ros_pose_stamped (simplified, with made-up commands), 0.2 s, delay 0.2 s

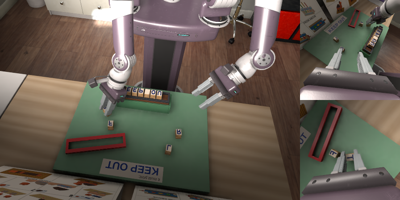R 462 -192 66, 33 -30 -90, -68 -73 0, 25. L 443 143 181, 31 -66 -69, -90 -43 1, 48. Base. Camera 899 -1 765, -59 -3 -81, -13 99 5
right_pose: {position: {x: 0.4623, y: -0.1922, z: 0.0660}, orientation: {x: 0.906, y: -0.357, z: 0.212, w: 0.082}}
right_gripper: {position: 0.0246}
left_pose: {position: {x: 0.4432, y: 0.1434, z: 0.1811}, orientation: {x: 0.776, y: -0.491, z: 0.333, w: 0.214}}
left_gripper: {position: 0.0475}
base: {forward: 0.0000, left: 0.0000, turn_left: 0.000}

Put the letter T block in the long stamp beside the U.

right_pose: {position: {x: 0.4564, y: -0.1723, z: 0.1084}, orientation: {x: 0.937, y: -0.262, z: 0.224, w: 0.061}}
right_gripper: {position: 0.0206}
left_pose: {position: {x: 0.4428, y: 0.1436, z: 0.1813}, orientation: {x: 0.776, y: -0.491, z: 0.333, w: 0.214}}
